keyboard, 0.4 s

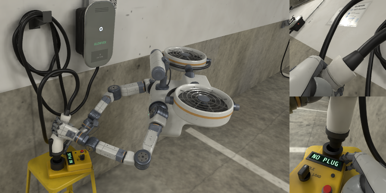R -248 1054 1223, 12 88 -45, -93 -7 -36, 96, tips 15 -20 118, 23 115 120, 5 116 121, -12 106 122, -28 103 103. L -343 839 1207, -67 -3 74, 63 50 60, 0, tips 16 -42 120, 21 -49 124, 4 -42 121, -12 -47 122, -28 -57 109. Camera 1770, 6 48 88, 99 -12 0

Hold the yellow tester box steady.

R> thumb 0 4 1 index -1 -1 0 middle 0 1 0 L> d3 f4 s4
